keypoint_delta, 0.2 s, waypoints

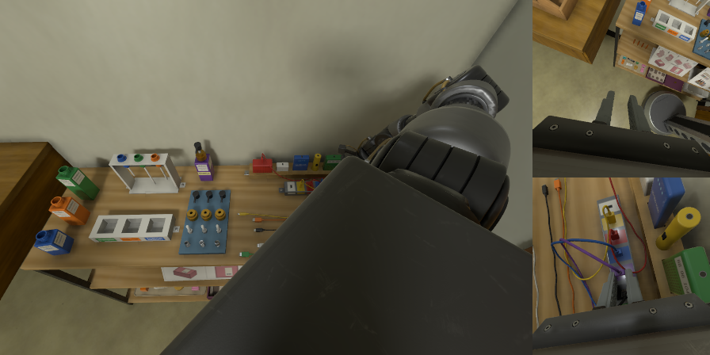R 265 745 546, -50 86 -1, -2 0 100, 16. L -657 456 -200, -9 87 49, 98 0 19, 25. Base. Head -48 53. Camera 814, 0 80 60, 100 0 0

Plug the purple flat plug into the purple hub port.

R499504500500500516500500484 L500500500 B500500500 E500500
